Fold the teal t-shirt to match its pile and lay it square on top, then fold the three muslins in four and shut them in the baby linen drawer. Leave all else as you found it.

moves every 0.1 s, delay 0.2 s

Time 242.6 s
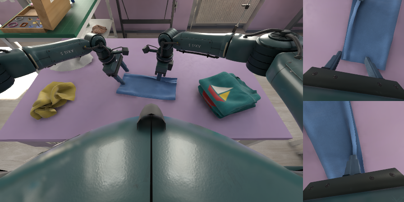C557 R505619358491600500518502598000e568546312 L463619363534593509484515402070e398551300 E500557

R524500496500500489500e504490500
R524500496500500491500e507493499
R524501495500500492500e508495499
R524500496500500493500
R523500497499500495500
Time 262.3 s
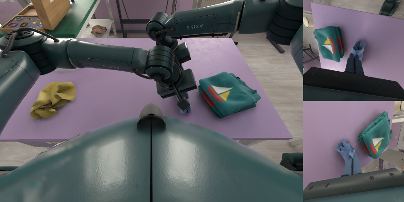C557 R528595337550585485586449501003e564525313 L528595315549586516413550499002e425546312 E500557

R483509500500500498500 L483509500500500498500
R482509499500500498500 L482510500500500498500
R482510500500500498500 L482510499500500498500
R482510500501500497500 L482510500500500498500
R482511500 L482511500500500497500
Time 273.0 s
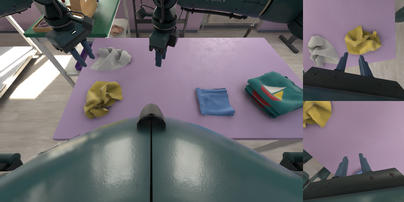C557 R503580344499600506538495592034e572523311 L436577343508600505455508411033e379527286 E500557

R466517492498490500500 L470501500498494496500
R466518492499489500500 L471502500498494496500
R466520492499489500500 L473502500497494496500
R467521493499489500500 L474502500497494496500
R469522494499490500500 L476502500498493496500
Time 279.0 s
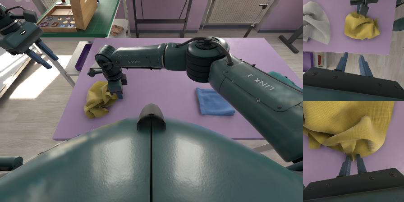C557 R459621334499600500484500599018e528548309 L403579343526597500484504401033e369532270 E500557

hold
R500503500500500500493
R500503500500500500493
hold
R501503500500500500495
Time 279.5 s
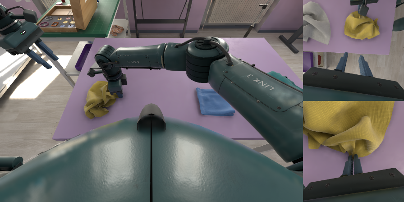C557 R459621334500600500484500599004e527548309 L403579343526597500484504401033e369532270 E500557

hold
hold
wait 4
R500496500
R501491500500501500500
R502485501
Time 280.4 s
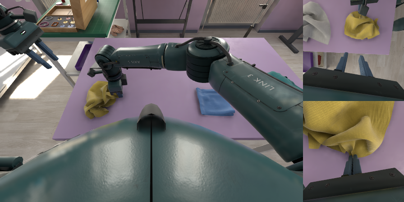C557 R459621334500600500484500599002e528548309 L403579343526597500484504401033e369532270 E500557

R503481502500501501500
R503477501500501502500
R504474502499502501500
R507471503499502501500
R508467504
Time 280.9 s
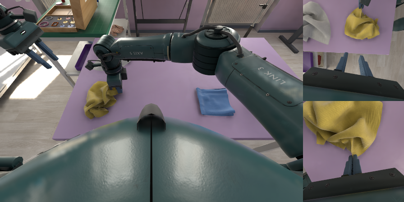C557 R460612334498600500486500599002e531543311 L403579343526597500484504401033e369532270 E500557

R510464504500501501500
R511461504500502501500
R513459505500502501500
R516456506499502501500
R517455507499501502500
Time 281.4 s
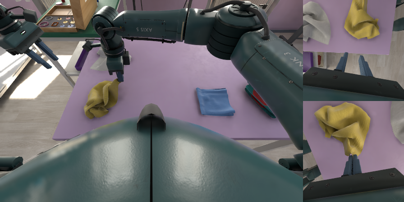C557 R465593336496600500489500599002e538534313 L403579343526597500484504401033e369532270 E500557

R519453508500501502500
R521453508500501501500
R522453508499502500500
R523454508499502501500
R524456508500502501500
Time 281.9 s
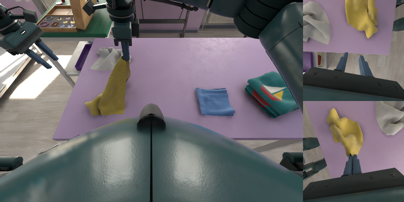C557 R475569340493600500491500600002e547522313 L403579343526597500484504401033e369532270 E500557

R524458508500502501500
R524460508
R523464508500501501500
R522466508500501501500
R521470508500502501500
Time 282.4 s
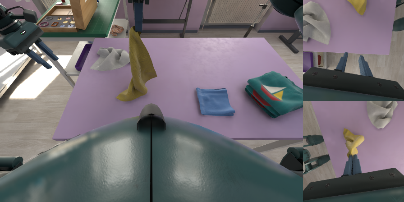C557 R487547345492600500494500600002e556512311 L403579343526597500484504401033e369532270 E500557

R519473507500502501500
R518477506500502501500
R515481505500501501500e507487494
R513484505500501501500e506485493
R511486504500502501500e505489494
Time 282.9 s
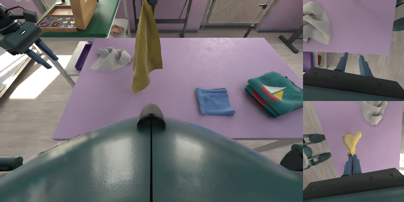C557 R497533348489599500497500600002e561505309 L403579343526597500484504401033e369532270 E500557

R509490503500502502500e505495497
R508493503
R506494503500501501500
R504496502
R502498501
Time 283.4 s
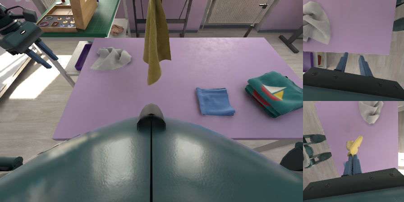C557 R502527350487599500499500600002e564501306 L403579343526597500484504401033e369532270 E500557

hold
hold
hold
hold
hold
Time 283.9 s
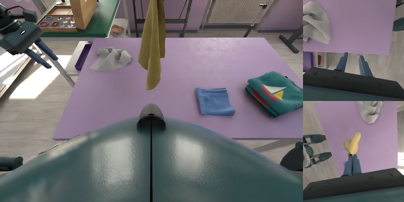C557 R503526351487599500499500600002e564500306 L403579343526597500484504401033e369532270 E500557

hold
hold
hold
hold
hold
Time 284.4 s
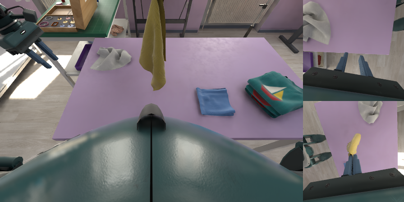C557 R503526351487599500499500600002e564500306 L403579343526597500484504401033e369532270 E500557

hold
hold
hold
hold
hold
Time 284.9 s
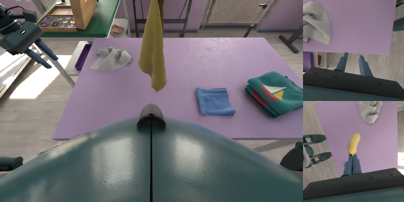C557 R503526351487599500499500600002e564500306 L403579343526597500484504401033e369532270 E500557

hold
hold
hold
hold
hold
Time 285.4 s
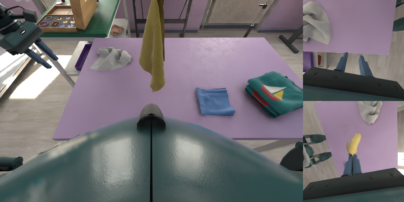C557 R503526351487599500499500600002e564500306 L403579343526597500484504401033e369532270 E500557

hold
hold
hold
hold
hold
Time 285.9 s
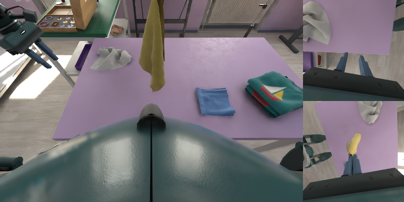C557 R503526351487599500499500600002e564500306 L403579343526597500484504401033e369532270 E500557

hold
hold
hold
hold
hold
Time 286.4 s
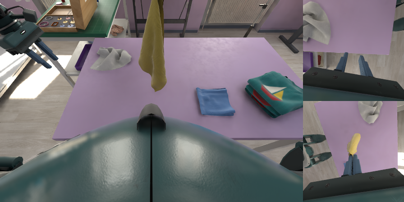C557 R503526351487599500499500600002e564500306 L403579343526597500484504401033e369532270 E500557

hold
L504499502499500497526
L508498504499500493500
L511498506499500490500
L512497506498499487500
L514497507498499486500
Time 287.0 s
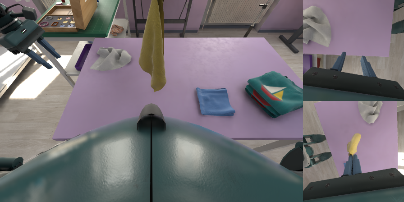C557 R503526351487599500499500600002e564500306 L406578344532595499484504401050e369532271 E500557

L516497508498499485500
L518497509498500485500
L518496509498500485500
L519497509498499486500
L520496510498499486500
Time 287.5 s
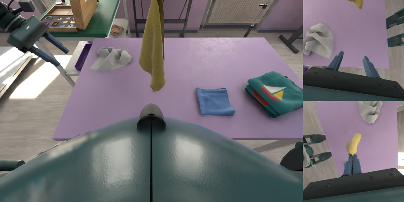C557 R503526351487599500499500600002e564500306 L414577348555583496486504401059e371534275 E500557

L522497510498500485500
L522497511498500485500
L523497511497499485500
L523498510498499486500
L523498510498499486500
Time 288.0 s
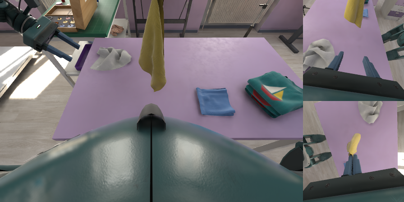C557 R503526351487599500499500600002e564500306 L425575353575566493488504401059e375539281 E500557

L522498510498499485500
L522499510498499485500
L521499509498500486500
L520499509498500485500
L519499508498499485500e512512511
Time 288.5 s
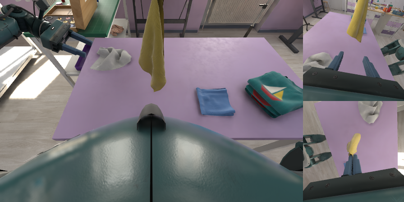C557 R503526351487599500499500600002e564500306 L435574358588546492490502401059e380545286 E500557

L518500507497499485500
L516499506498499486500
L514500506498500489500
L511500505499500492500
L507500503
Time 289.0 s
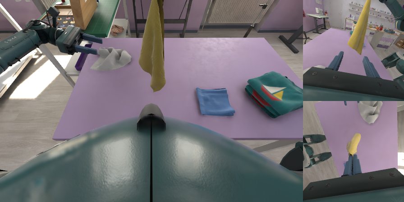C557 R503526351487599500499500600002e564500306 L446574362598519492492500400059e387552291 E500557

hold
R500500500
hold
L500500500500500500480
R500500501499503500500 L500500499500499500500
R500500501499506500500 L501500496500497499500
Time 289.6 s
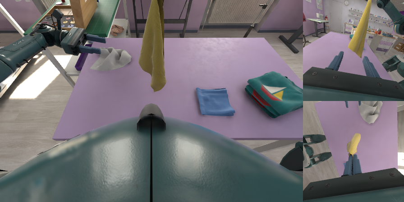C557 R503526351487599500499500600002e564500306 L448574363599514491491500400059e390554293 E500557

R500500500499509500500 L502501494500496499500
R499499500500513500500 L503501492500494500500
R499499501499515500500 L503501491500493500500
R500499501499516500500 L503501490500493500500
R500499500499516499500 L504501490500493499500
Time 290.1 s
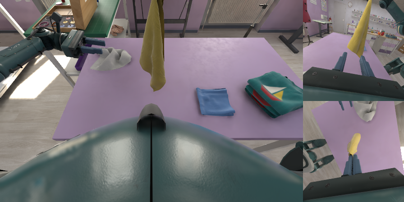C557 R503526351487599501515501599002e564500306 L449574360599513499498500400039e385555288 E500557

R500499500499516499500 L504501490500493499500
R499499501499516499500 L504501490500493499500
R499500501499516500500 L504502489500494500500
R499500501499516500500 L505501488500494500500
R499499501499515500500 L506502487500493500500
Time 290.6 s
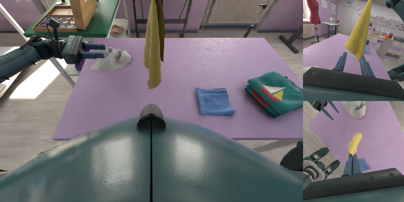C557 R503526351489599502540502592002e563499305 L451575356599512510510500401039e377556278 E500557

R499499501499515499500 L506502488500493499500
R499500501499516499500 L506502487500493499500
R500500501499516500500 L507502487500493500500
R500499501499516500500 L508502487500493500500
R500499501499516500500 L508502487500494499500
